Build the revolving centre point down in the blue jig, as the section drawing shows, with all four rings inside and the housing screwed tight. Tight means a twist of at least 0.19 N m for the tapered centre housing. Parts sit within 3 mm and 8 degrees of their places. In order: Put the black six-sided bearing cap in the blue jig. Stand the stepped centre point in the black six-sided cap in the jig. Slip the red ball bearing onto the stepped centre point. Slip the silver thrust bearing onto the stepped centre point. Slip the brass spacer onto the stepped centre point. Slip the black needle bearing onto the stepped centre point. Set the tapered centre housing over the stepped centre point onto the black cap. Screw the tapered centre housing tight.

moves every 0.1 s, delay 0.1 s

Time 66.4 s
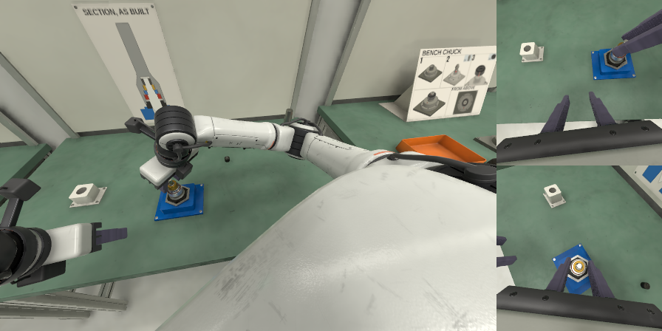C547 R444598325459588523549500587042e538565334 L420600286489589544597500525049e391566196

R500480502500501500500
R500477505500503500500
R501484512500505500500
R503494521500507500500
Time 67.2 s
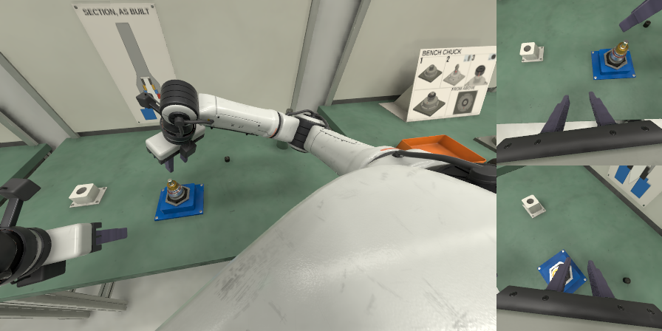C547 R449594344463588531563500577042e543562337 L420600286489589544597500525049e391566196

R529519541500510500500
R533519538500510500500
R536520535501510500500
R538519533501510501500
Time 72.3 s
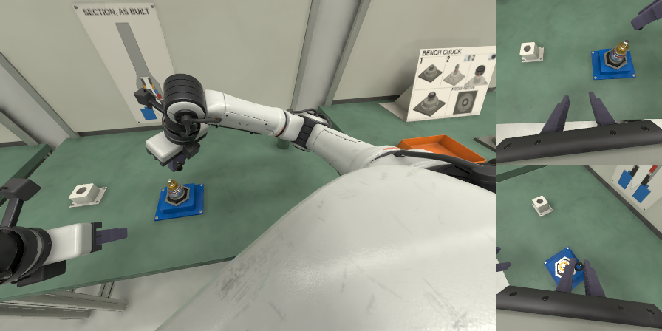C547 R447586329458587527553500585021e537560336 L420600286489589544597500525049e391566196

R491505487500495500500
R496509495
R499509499
hold
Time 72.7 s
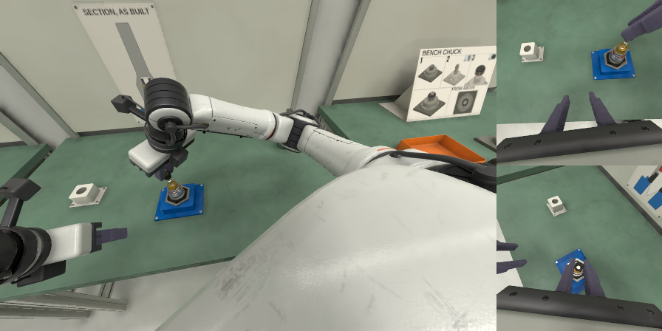C547 R444588325457587524549500587021e536561335 L420600286489589544597500525049e391566196

hold
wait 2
R500501500
R500503500
R500505500
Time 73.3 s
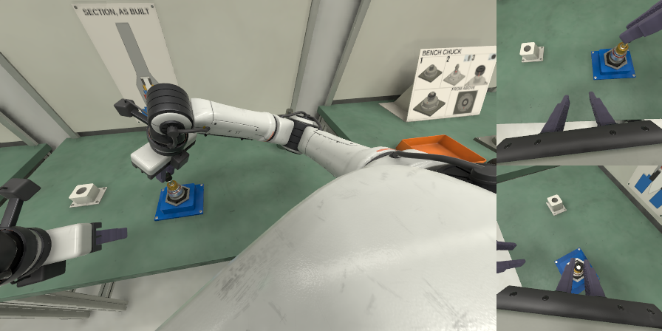C547 R444589325457587524549500587021e536562335 L420600286489589544597500525049e391566196

R500505500
R500505500
R500505500
R500506500
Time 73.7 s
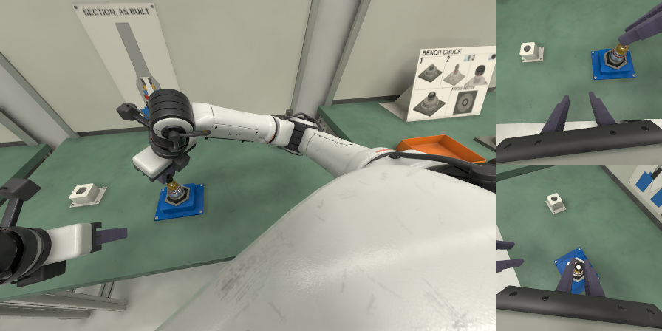C547 R444591325457587524549500587021e536563335 L420600286489589544597500525049e391566196

R500505500
R500505500
R500505500
R500505500
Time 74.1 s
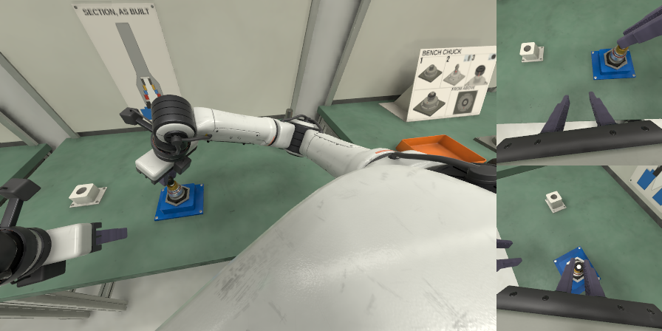C547 R444593325457587524549500587021e537564335 L420600286489589544597500525049e391566196

R500504500
hold
hold
R500500500500500500528
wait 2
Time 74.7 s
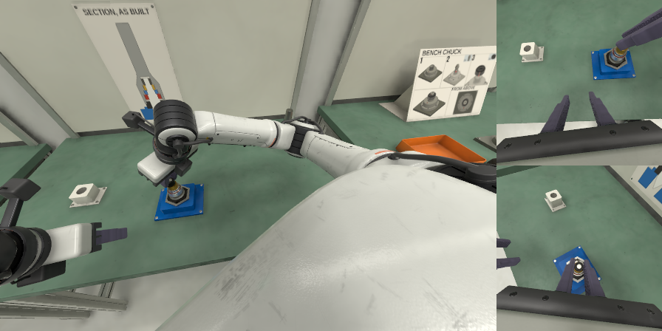C547 R444595325457587524549500587021e538564335 L420600286489589544597500525049e391566196

hold
hold
hold
R500499500
R500492501
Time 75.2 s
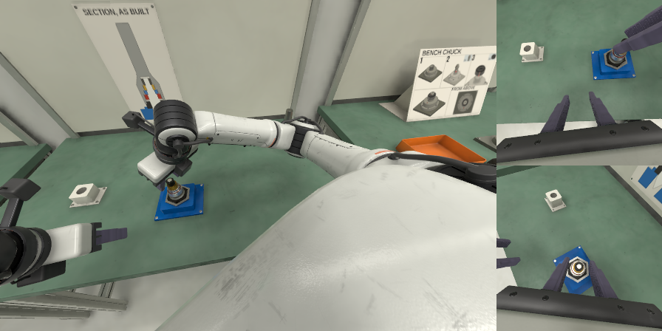C547 R444595325457587524549500587049e538564335 L420600286489589544597500525049e391566196

R502484502499501499500
R510480507498502498500
R519480514497502497500
R531484523497503496500
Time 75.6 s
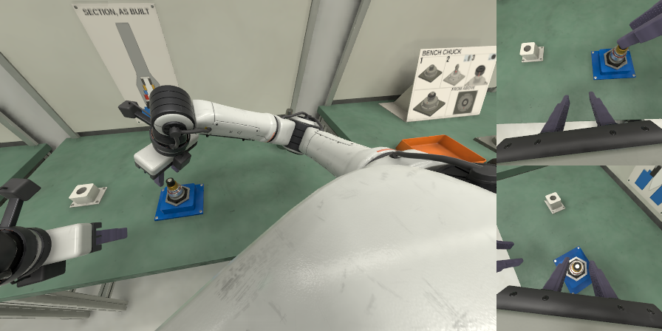C547 R447588327459588523550501586049e539560337 L420600286489589544597500525049e391566196

R540489530496503495500
R544491533496503495500
R545491534496504495500
R545491533496504494500
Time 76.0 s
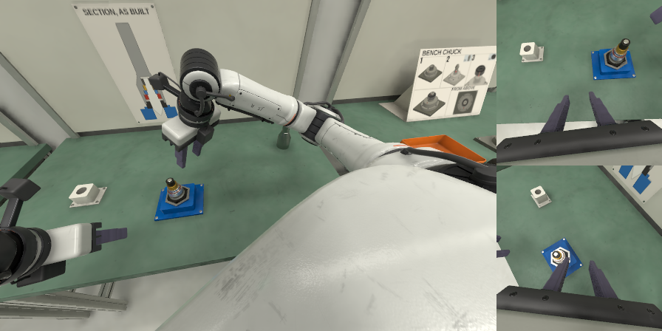C547 R464583340466592520554502584049e555555339 L420600286489589544597500525049e391566196

R545491533496504494500e537478502
R545491534497504495500e536476500
R545491534497504495500
R544491533496504495500
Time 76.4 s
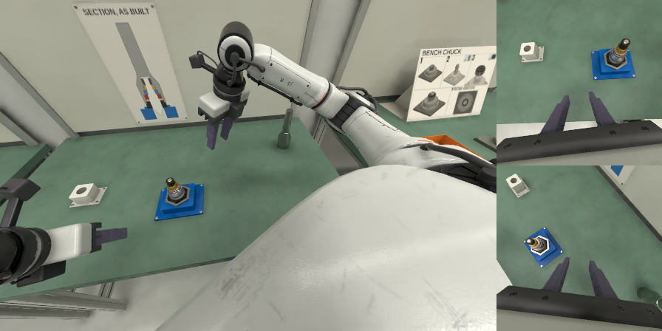C547 R484579355474595517559502580049e570547339 L420600286489589544597500525049e391566196

R544491533496504495500
R545491534496503495500
R545490534497503494500e517485496
R545490533497504494500e513484497
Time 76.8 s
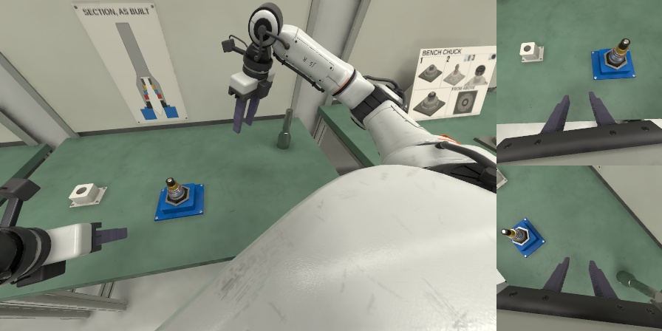C547 R503575369482598511563503577049e579542337 L420600286489589544597500525049e391566196

R545490533497504495500e509487498
R544491533497504495500e507488498
R544491533497504495500e503485500
R544491533497504494500e499485502
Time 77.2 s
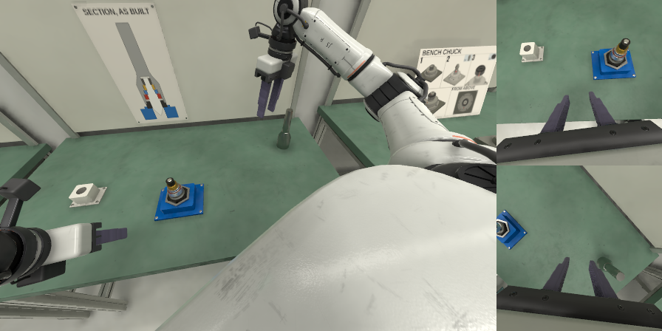C547 R523570384489599507568502573049e582536336 L420600286489589544597500525049e391566196

R543493532497504494500e494486503 Le500501500
R536501527497503495500e492491503
R527508520498503495500
R515513512499503496500
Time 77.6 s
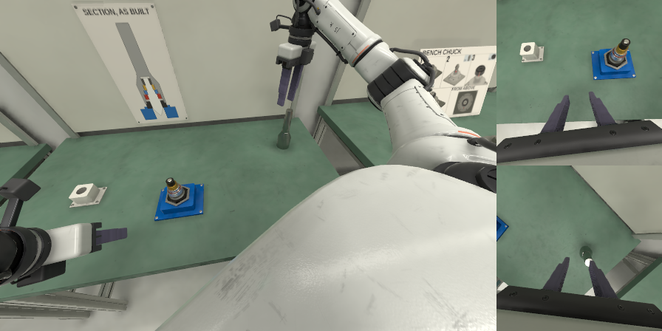C547 R540569396496600501572502570049e579532337 L420600286489589544597500525049e391566196

R506514505499502497500
R502509502
hold
hold
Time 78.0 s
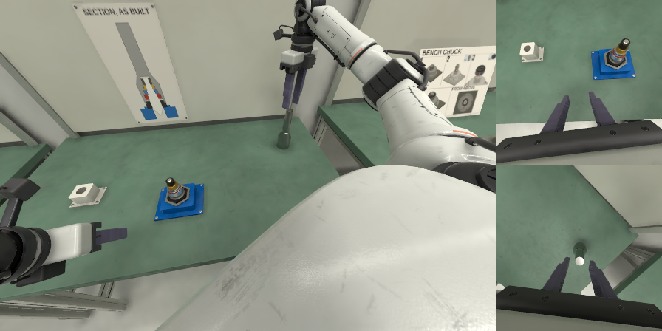C547 R543573398500600499573501568049e578533338 L420600286489589544597500525049e391566196

hold
R501507500
R501514499
R501520499
